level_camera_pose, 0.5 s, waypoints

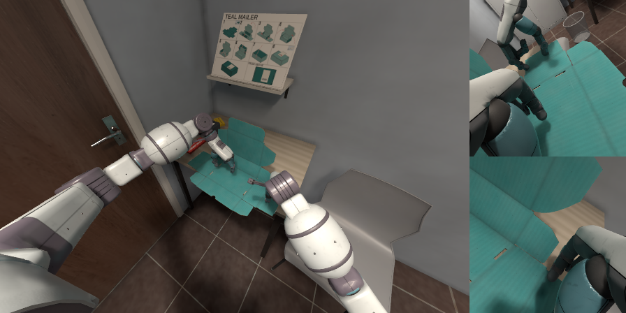R 164 623 409, -7 100 4, 45 -1 90, 33, tips 20 21 152, 22 95 154, 9 55 91. L -55 598 547, 1 100 5, -89 -2 46, 48, tips 21 -11 153, 21 -105 155, 9 -54 93. Base. Head 18 44. Camera 1425, 0 69 72, 100 0 0
R541656352493600504545499590033t500500500i500500500m500500500 L486649387501600505411498546048t500500500i500500500m500500500 B500500500 E500500

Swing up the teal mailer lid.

R541662352494600503545500590033t501500501i500500501 L487656388500600504411498546048
